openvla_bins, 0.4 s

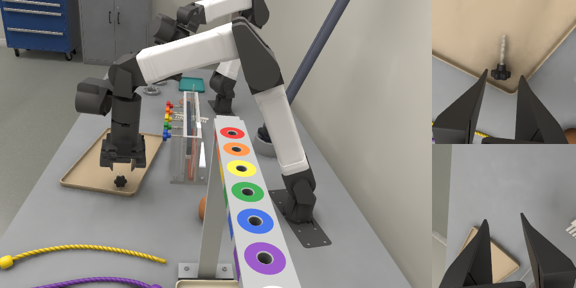R -225 -218 1148, -53 78 33, 68 15 72, 42. L -221 52 809, -18 87 46, 96 5 28, 41. Camera 510, 11 -87 -48

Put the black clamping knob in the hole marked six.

128 128 128 128 128 128 144 125 132 121 124 109 122 141
